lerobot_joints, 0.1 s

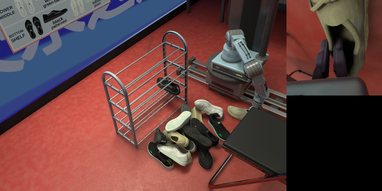R joints -41 83 25 118 -143 66 67, 287 318 74, 41 -4 -91, -91 0 -41, 8. Torso joints 10. Base. Camera 1731 731 1593, -50 -54 -67, -66 74 -10
{"j1.pos": -41.2, "j2.pos": 82.9, "j3.pos": 25.4, "j4.pos": 117.6, "j5.pos": -143.3, "j6.pos": 65.6, "j7.pos": 67.4, "grip.pos": 11, "t1.pos": 9.6, "forward.pos": 0.0, "left.pos": 0.0, "turn_left.pos": 0.0}

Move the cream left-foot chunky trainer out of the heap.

{"j1.pos": -41.3, "j2.pos": 84.1, "j3.pos": 25.1, "j4.pos": 116.4, "j5.pos": -143.7, "j6.pos": 65.5, "j7.pos": 67.6, "grip.pos": 38, "t1.pos": 9.7, "forward.pos": 0.0, "left.pos": 0.0, "turn_left.pos": 0.0}
